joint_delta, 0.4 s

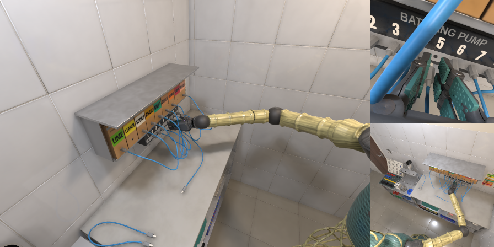R joints 46 62 135 91 -164 -47 -119, 941 -612 245, 87 -32 -38, -34 -94 0, 16. Torso joints 780. Base. Camera 740 318 919, 10 -81 -57, -99 -10 -2

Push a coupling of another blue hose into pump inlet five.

R465482556500496492468484 B500500500
